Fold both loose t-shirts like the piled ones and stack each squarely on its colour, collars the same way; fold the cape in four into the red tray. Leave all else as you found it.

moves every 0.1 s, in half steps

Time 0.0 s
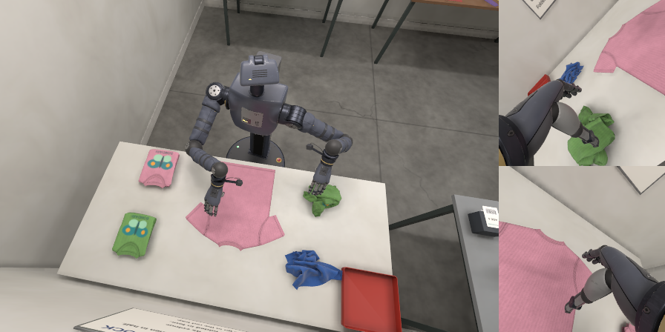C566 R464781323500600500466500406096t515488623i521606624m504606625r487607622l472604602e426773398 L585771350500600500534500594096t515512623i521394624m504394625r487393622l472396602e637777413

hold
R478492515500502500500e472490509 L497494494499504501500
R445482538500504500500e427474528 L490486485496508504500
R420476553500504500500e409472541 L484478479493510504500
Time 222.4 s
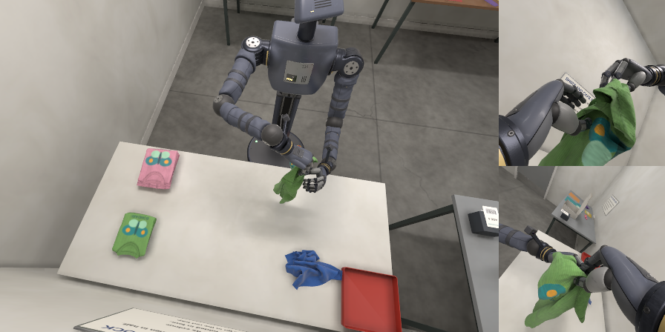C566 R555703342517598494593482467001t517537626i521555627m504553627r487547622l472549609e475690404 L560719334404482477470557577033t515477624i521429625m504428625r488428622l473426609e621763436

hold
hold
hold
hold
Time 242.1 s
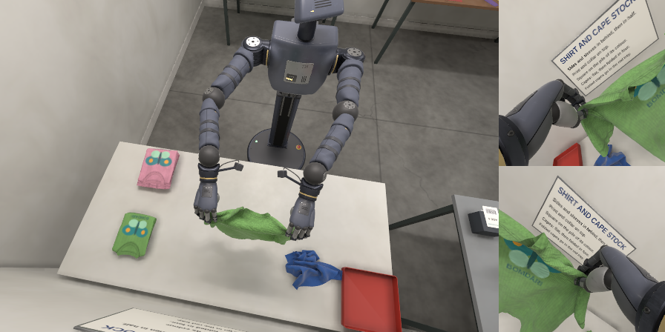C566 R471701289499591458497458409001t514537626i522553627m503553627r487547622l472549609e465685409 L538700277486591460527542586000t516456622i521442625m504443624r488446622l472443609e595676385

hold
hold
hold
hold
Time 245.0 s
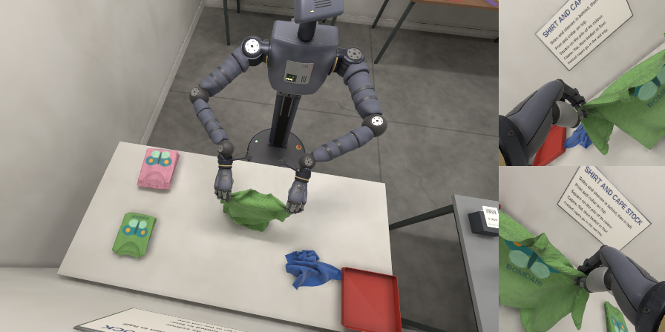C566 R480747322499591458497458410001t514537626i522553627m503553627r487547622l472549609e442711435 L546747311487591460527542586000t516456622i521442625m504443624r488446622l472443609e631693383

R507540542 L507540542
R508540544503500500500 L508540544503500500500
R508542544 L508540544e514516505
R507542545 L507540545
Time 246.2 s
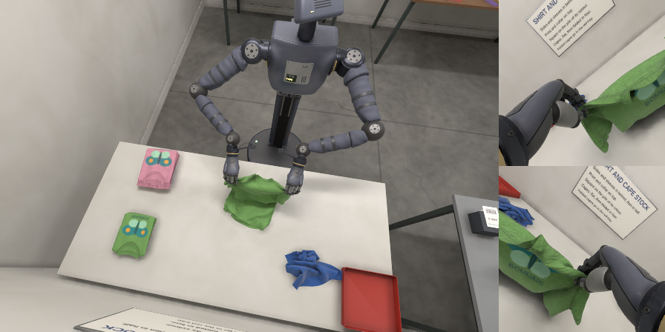C566 R485775352499591460497460409001t514537626i522553627m503553627r487547622l472549609e437723455 L551774340487592462527540588000t516456622i521442625m504443624r488446622l472443609e639710389

R509544549503500500500 L510544548501500499500e506526511
R509544549 L509546549e505530513
R509546549 L509544549501500499500e503530514
R507546551503500500500 L509544552e503530514
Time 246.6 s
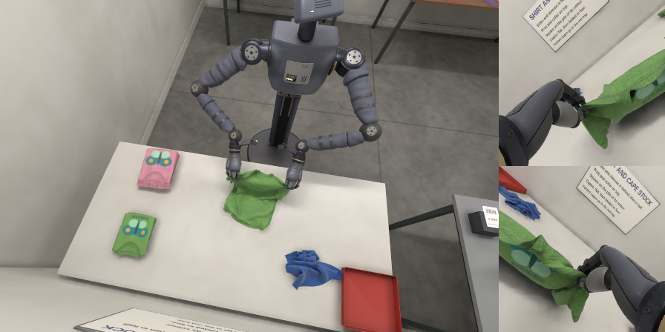C566 R487784362499592461497461408001t514537626i522553626m503553627r487547622l472549609e437726461 L553784351488592463527539588000t516456622i521442625m504443624r488446622l472443609e640716391

R509544552 L509544552503500500500
R509542552 L509542552
R509540552503500500500 L509540552503500500500
R510538553503498500500 L510540553504502498500e500524514
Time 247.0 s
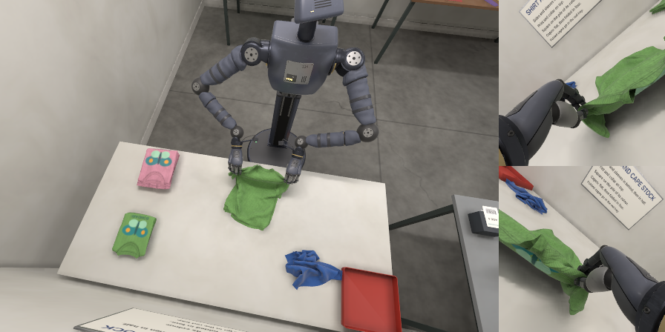C566 R489793374499593463497463407001t514537626i522553626m503553627r487547622l472549609e437729468 L555793363488593465528537589000t516456622i521442625m504443624r488446622l472443609e641723395

R510536553503498500500 L510538553e502520513
R509536555503498500500 L509534555501504499500e502524516
R507536556503496500500 L509534558504504498500e503526517
R509534558503496500500 L512534558e503524517
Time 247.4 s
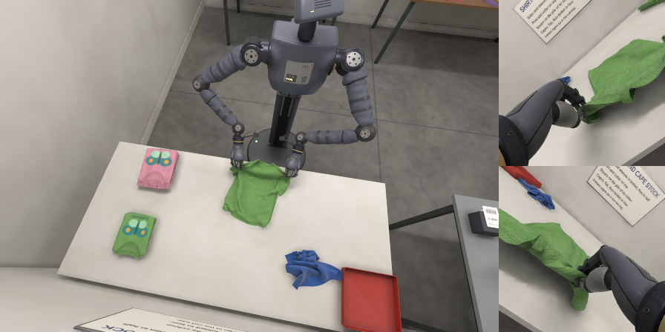C566 R490801386500593464499464407001t514537626i522553626m503553627r487547622l472549609e437731475 L557801375488594467530535589000t516456622i521442625m504443624r488446622l472443609e642728398

R512530555503496500500 L510530553501502499500
R507518534503498500500 L504518534
L502506513
R500500500
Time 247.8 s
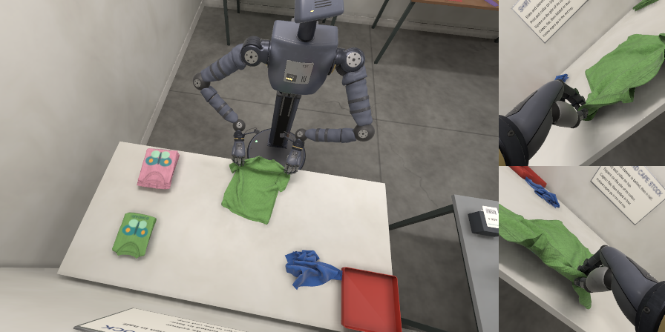C566 R492804392501594465500465406001t514537626i522553626m503553627r487547622l472549609e437731479 L558804381488594467531535589000t516456622i521442625m504443624r488446622l472443609e642732401

hold
R500500500
hold
hold
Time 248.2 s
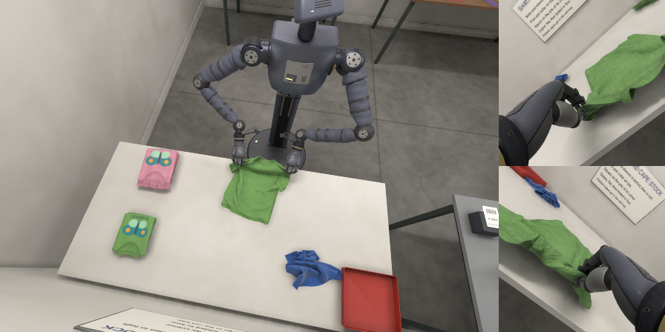C566 R492804392501594465500465406001t514537626i522553626m503553627r487547622l472549609e437731479 L558804381488594468531535589000t516456622i521442625m504443624r488446622l472443609e642732401

hold
R501498499
hold
hold
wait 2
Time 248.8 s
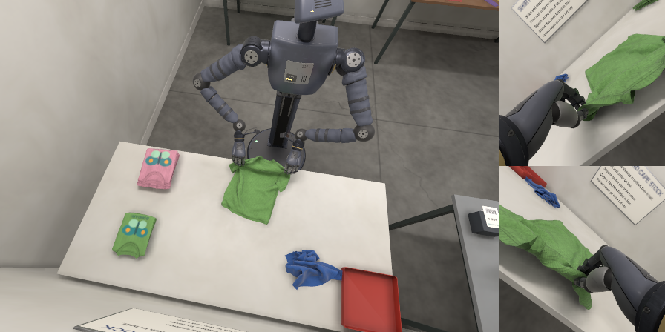C566 R492804392501594465500465406001t514537626i522553626m503553627r487547622l472549609e437731479 L558804381488594468531535589000t516456622i521442625m504443624r488446622l472443609e642732401

hold
hold
R499508501 L502508507499500501500
R497518503497500500500 L502516516
R497520503494500500500e506508503 L502520521496500502500
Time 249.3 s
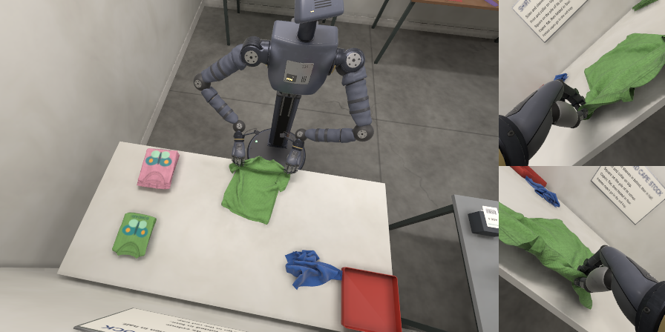C566 R492807392501593464500464407001t514537626i522553626m503553627r487547622l472549609e437732479 L558806383488593467531536588000t516456622i521442625m504443624r488446622l472443609e642733402

R497518503494500500500 L502520521
R497518503494500500500 L502520521496500502500
R497520503 L503520520496500502500
R497520503496500502500 L502520518496500502500
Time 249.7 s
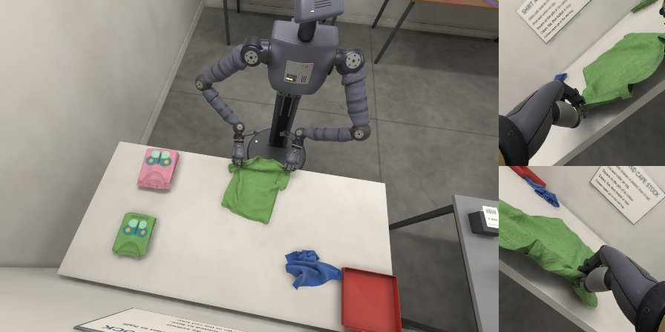C566 R491811392500592461500461408001t514537626i522553627m503553627r487547622l472549609e439734480 L558810387486592464530539587000t516456622i521442625m504443624r488446622l472443609e641737405

R496520502494500500500 L502520518496500502500e492514509
R497520503496500499500 L503520520496500502500e492514509
R496518504496500499500 L502518518496500502500
R497510503 L500510511
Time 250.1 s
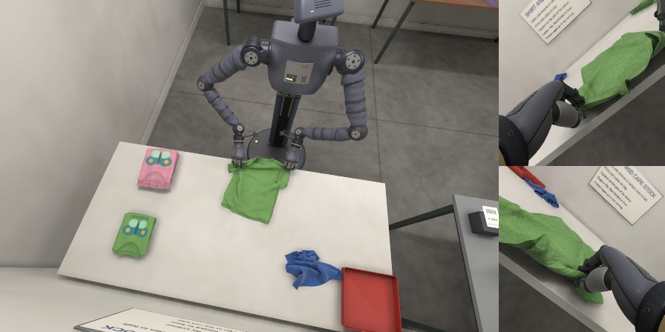C566 R490815393501591458500458409001t514537626i522553627m503553627r487547622l472549609e441736481 L558814390485591461530542586000t516456622i521442625m504443624r488446622l472443609e639740407

hold
hold
hold
hold
hold
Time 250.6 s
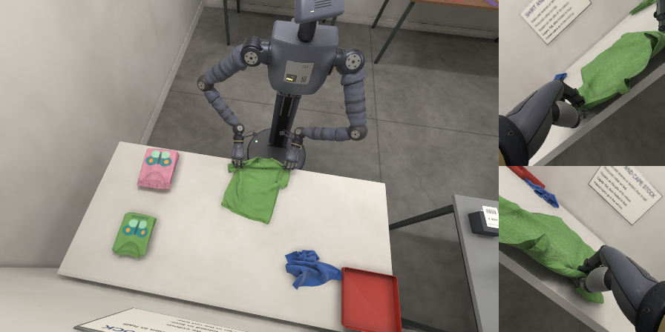C566 R490815393501591458500458409001t514537626i522553627m503553627r487547622l472549609e441737482 L558814391485591461530542586000t516456622i521442625m504443624r488446622l472443609e639741408

L501500499
L501502499
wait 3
L501500501
R497502503t502516495i499492497m501494497r500502500l500502500
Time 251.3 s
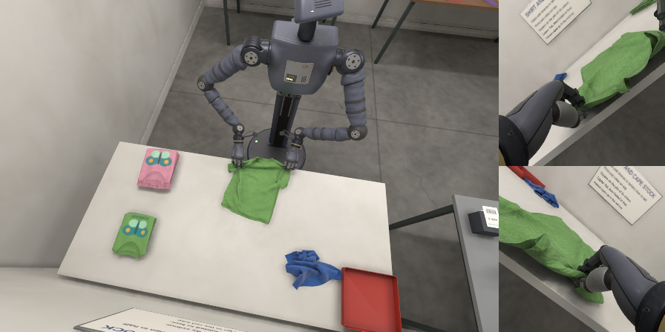C566 R490815393501591458500458409001t514537626i522553627m503553627r487547622l472549609e441737482 L559815391485591461530542586000t516456622i521442625m504443624r488446622l472443609e639741408

Rt501504497i499504500m501503498r500508500l499508500 L503500503t500497499i500505499m500501500r500498500l500499500
R497500503t500503498i499501499m501501498r500507500l499507500 Lt500506501i500499500m500498501r500494500l500495500
R497500503t500494498i499512499m500510498r500512500l500512500 L503500503t499511502i500497500m500496501r500492500l500493500
R497500503t500498499i500503498m500504499r500505500l500505500 Lt499512502i500496501m500495501r500493500l500493500
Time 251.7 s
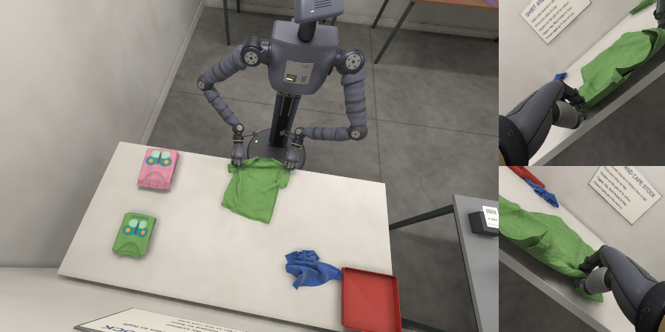C566 R490815394501591458500458409005t515537624i521557626m504557625r487555622l472557609e441736482 L559815391485591461530542586004t516460623i521441625m504441625r488441622l472439609e640741408

R497500503t500489499i500511498m500511499r500511500l500508500 L502498504t499511501i500495500m500495500r500494500l501494500
R497500503t500495500i500503499m500504500r500505500l501506500 Li500496500
R497498503t500492501i500507501m500507501r500509500l500509500 L501500501t500505500i500495500m500496500r500496500l500496500
R497500503t500495501i500504501m500504501r500506500l501508500 L501500501m500496500r500496500l500496500
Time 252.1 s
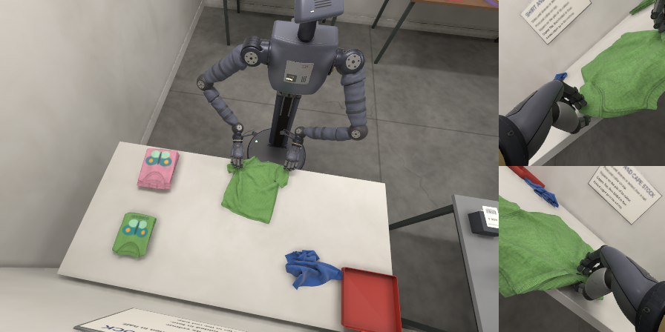C566 R489815394501591458500458409022t515529624i521566625m504565625r487565622l472566609e440736483 L559815392485591461530542586020t515471624i521436625m504436625r488435622l473433609e640741408

R497500503t500494501i500505501m500506501r500507500l500508500 L503500503t500504500i500496500m500495500r500495500l500495500
R499500504t500496500m500504500 Li500497500
L501500501
Ri500501500
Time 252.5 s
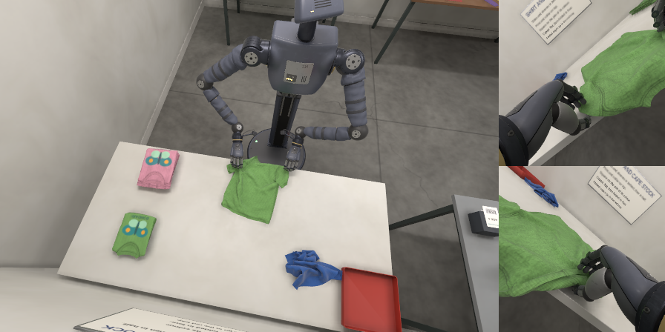C566 R489815395501591458500458409032t515523625i521570626m504571626r487571622l472573609e440736483 L560815392485591461530542586028t514475624i521431625m504431625r488430622l473429609e640741408

hold
hold
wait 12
R495498517503500500500t500499500i500501500 L512496511501500499500t501501500
R490498534506500500500m500501500r500501500l500501500 L522494521504500498500i500499500m500499500r500499500l500499500
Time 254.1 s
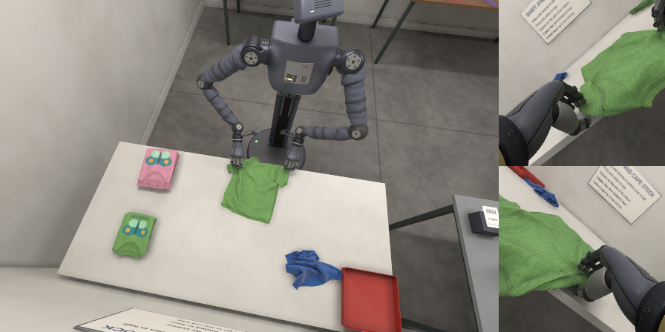C566 R488815396501591458500458409033t515523624i521571626m504571625r487571622l472574609e440735484 L561814393486591461530541586029t515475624i521431625m504431625r488430622l473428609e641741408

R486498536507500501500 L526490519507500498500
R482496527507500501500t500499500 L526486511507502498500t500501500i500499500e524480492
R477490519510496501500 L524482498508506497500
R472484512513490501500 L524478489511508494500t500501500l500499500
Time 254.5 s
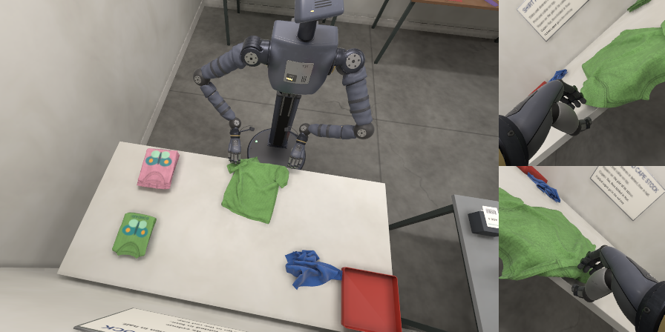C566 R484814403501593464502464407035t515522624i521572626m504572625r487572622l472574609e436729486 L566811395486593466532536587030t515476624i521430625m504430625r488429622l473428609e647737407

R469476507513488501500 L525470482513510493500
R469468507513488501500 L525464482514512494500i500499500m500499500r500499500
R471462508516488501500 L525462482514512494500
R472460506516488501500 L526462481513512495500t500501500e536438482
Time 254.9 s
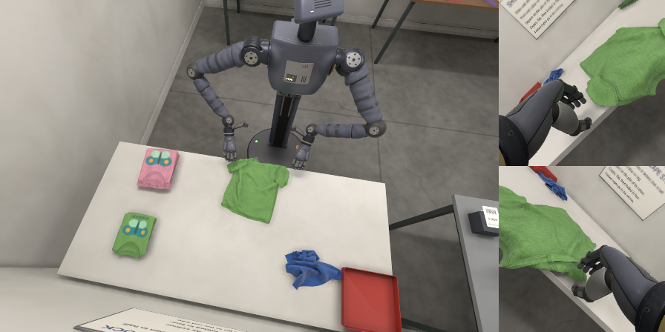C566 R478807405503597474510474404035t515522624i521572626m504572625r487572622l472574609e429717485 L572804392489597477541526587032t515476624i521429625m504429625r488429622l473427609e655726404

R472462506514488502500 L523462478513512495500
R470464505513488501500 L521466478511512494500
R472466504513488501500 L518468478511512494500
R473468499511488502500 L516470477508514494500l500499500
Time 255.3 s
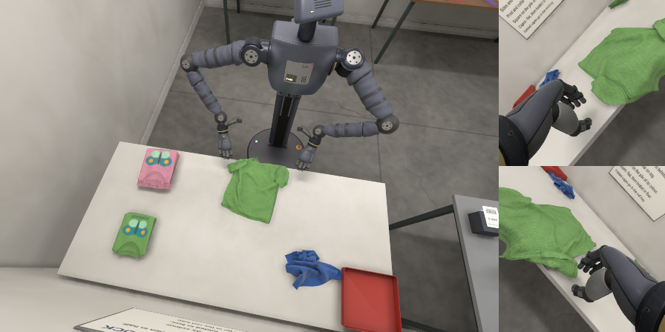C566 R472800406503599484519484403035t515522624i521572626m504572625r487572622l472574609e425705485 L576797388491599486550517585033t515477624i521429625m504429625r488428622l473427609e662713401

R473470491509486503500 L515474473508514494500
R470472483509486503500 L513476471508514494500
R470474477509488503500 L510478469507512496500e514464500
R470476474509488503500 L506480467507512496500t500501500i500499500m500499500r500499500e511470500
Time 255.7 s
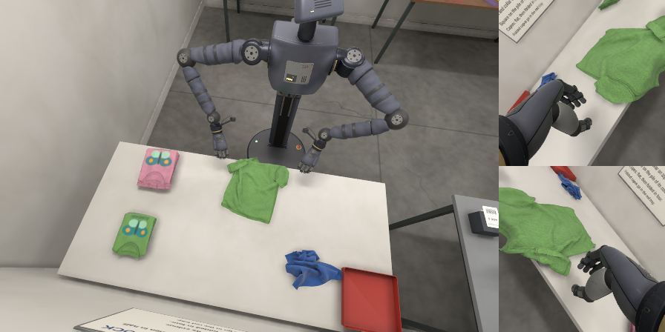C566 R466794403502600491529490405035t515522624i521572626m504572625r487572622l472574609e424698483 L579792382494600492559510580033t515477624i521429625m504429625r488428622l473426609e666704400

R471478473507488501500 L505480469505512494500e501466493
R474478470506488503500 L505480469504510496500
R474478467506490503500e499484475 L503484467506510497500e498466490
R469478463509488503500 L502484463507512496500e494474492
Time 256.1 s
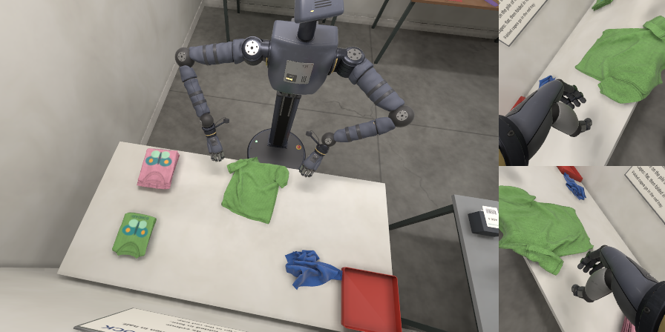C566 R459789397501600496537496407035t515522624i521572626m504572625r487572622l472574609e423694479 L580788375497600497566504575034t515478624i521428625m504428625r488428622l473426609e666697399

R469476457509488503500 L502482460505512494500e493472490
R482484472504490501500 L499488475504508496500e494478492
L498496490
R499498501500500500500
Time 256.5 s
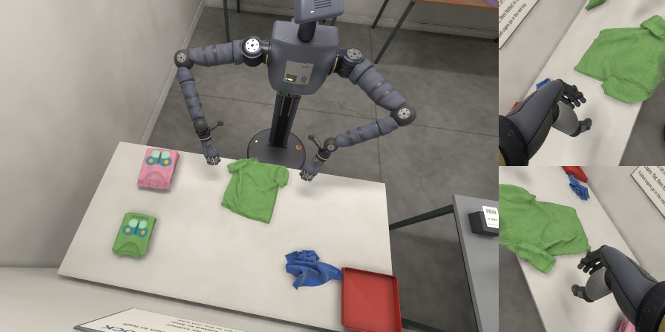C566 R455786391500600500543499410035t515522624i521572626m504572625r487572622l472574609e423693475 L580786370500600500570500571034t515478624i521428625m504428625r488428622l473426609e664692397

hold
hold
hold
R518500501500498500500 L474500484500498500500t500498500i500501500r500501500l500501500
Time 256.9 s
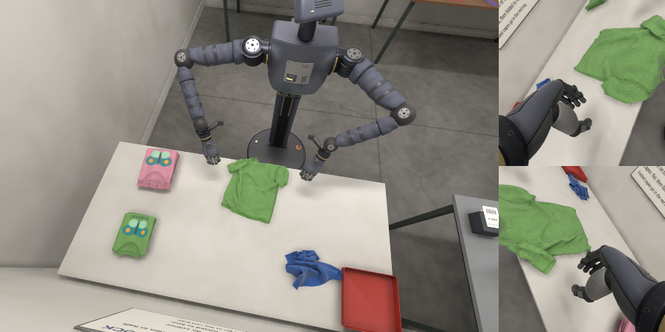C566 R455786392500600500543500410035t515522624i521572626m504572625r487572622l472574609e423693475 L580785370500600500570500571034t515478624i521428625m504428625r488428622l473426609e664693397

R537498505500496500500 L448498470500494500500t501494499i500504499m500502499r500502500l500502500
R544498506500494500500 L434496465500494500500t500499500i500501500m501500500
R544500506500494500500 L435498464500494500500t500495500i500503500m500502500r500503500l500502500
R545498507500494500500 L435498464499494501500t500502501i500499501m500499501e435500469
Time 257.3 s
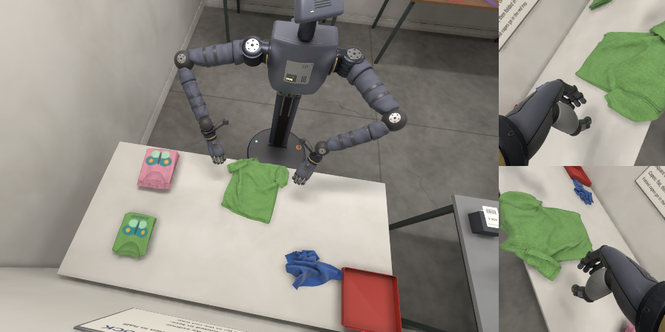C566 R463785393500600500546500411035t515522624i521572626m504572625r487572622l472574609e424694474 L568785363500600500567500574030t515475624i521430625m504429625r488430622l473428609e652694390

R547498509500494500500 L438498464499494501500t500497500i500502500m500501500r500503500l500502500e437500474
R545498507500494500500 L438496464500494500500t500500501i500502500m500503500l500502500
R545498507500494500500 L437498465500494500500t500498500m500501500r500502500l500503500
R545498507500494500500 L437498465500494500500t500493498i500504499m500502499
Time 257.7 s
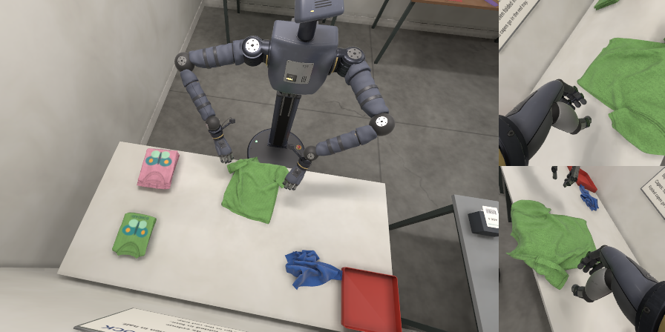C566 R473785394500600500550500413035t515522624i521572626m504572625r487572622l472574609e424695472 L554785355499600500564500577026t515473624i521433625m504431625r488433622l472430609e638694385

R544498506500494500500 L437498465500494500500t500499500i500501500m500501500r500502500l500503500
R544498506501494499500 L438496464499494501500t500496500i500502500
R545498507500494500500 L438496464499494501500t500501501m500502501r500503500l500502500e429502491
R545498507500494500500 L438498464i500503500m500504500e433506495
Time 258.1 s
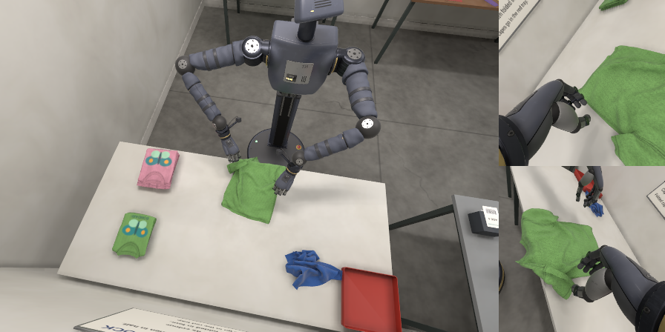C566 R483785396500600500554500416035t515522624i521572626m504572625r487572622l472574609e425698469 L540784347499600501560500580021t515469624i521435625m504432625r488435622l472433609e624695382

R544498506500494500500 L437496462499494499500t500499500i500501500m500501500r500503500l500502500e441524502
R544498506500494500500 L437498465499494499500t500494498i500503499m500501499
R543498507500494500500 L442498468499494501500t500499500i499500500m500501500r500501500
R526500505 L464498480t500496499i500502500m500502500
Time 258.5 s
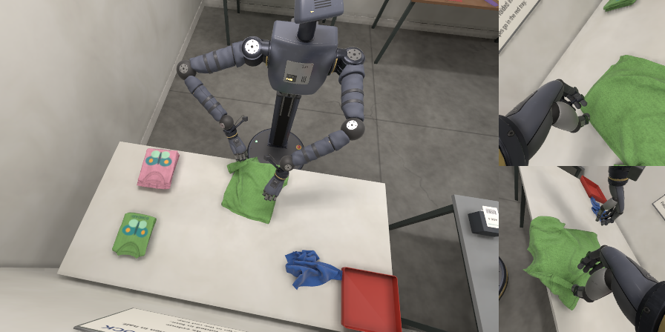C566 R492784397500600500557500418035t515522624i521572626m504572625r487572622l472574609e426701466 L527784339499600501557500582015t515466623i521437625m504434625r488437622l472435609e610700383

Lt501493498i500504499m500503499
Lt500501501i500501500m500503500
Lt500501500m500501500
Lt500497500i500502500m500501500
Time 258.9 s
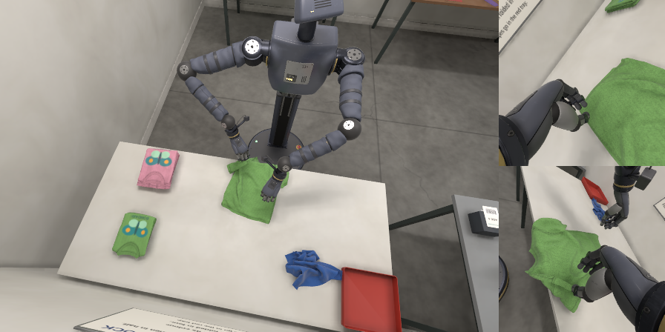C566 R494784397500600500558500418035t515522624i521572626m504572625r487572622l472574609e426701465 L526784339499600500557500582012t516465624i521439625m504437625r488437622l472435609e608700383

Lt499503501i500499501m500500501
R500504500 L499504499
R500514500e500510497 L500514500e497512500
R500530500e500526497 L500530500e497528500
